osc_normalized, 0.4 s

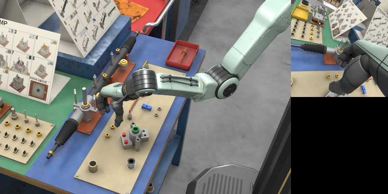R 601 352 1065, 7 6 -100, 81 -59 2, 56, tips 20 13 149, 31 89 150, 8 89 150, -13 49 80. Camera 276 1249 2034, 16 -72 -68, -96 -26 5

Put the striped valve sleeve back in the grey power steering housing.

[-0.349, 0.265, -0.231, -0.060, 0.053, 0.243, 0.29, 0.000, 0.043, -0.005, 0.000, -0.039, -0.006, 0.000, -0.035, -0.006, 0.000, 0.000, 0.000]
